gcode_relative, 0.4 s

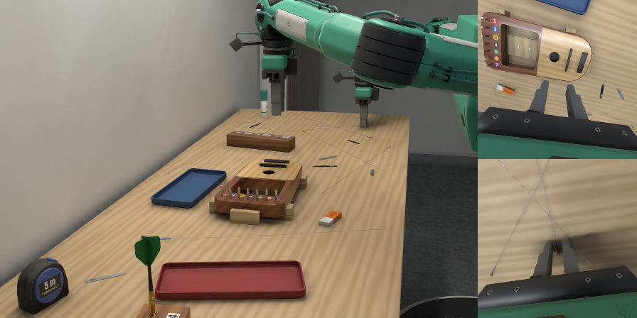R 386 -368 15, -1 0 -100, -6 -100 0, 17. L 558 259 191, -1 0 -100, -2 -100 0, 30. Base. Camera 340 1514 462, 23 -93 -29, -97 -23 -2

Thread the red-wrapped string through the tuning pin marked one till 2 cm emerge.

T1 G91 G1 X-0.1 Y-0.4 Z-2.0
